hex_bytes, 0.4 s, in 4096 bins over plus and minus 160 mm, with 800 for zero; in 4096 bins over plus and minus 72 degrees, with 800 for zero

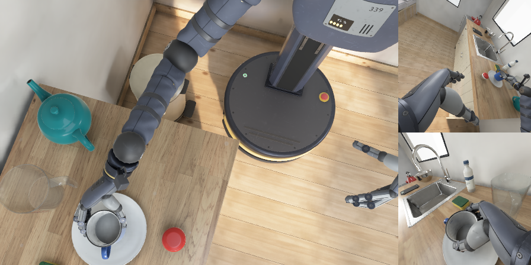R -223 972 3, 15 64 -75, -98 1 -19, 75, tips 15 3 125, 21 93 125, 4 93 125, -13 90 122, -27 90 109. L 338 811 115, -85 47 23, 11 -28 95, 96, tips 15 12 123, 21 -106 124, 4 -106 125, -13 -107 122, -28 -104 102. Camera 1990, 1 97 24, 100 -1 0

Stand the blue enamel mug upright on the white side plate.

7DC84785280C8017FB601800800800800800800800800800800800800800800800800800800800800800000800800800800800800800800800800800800800800800
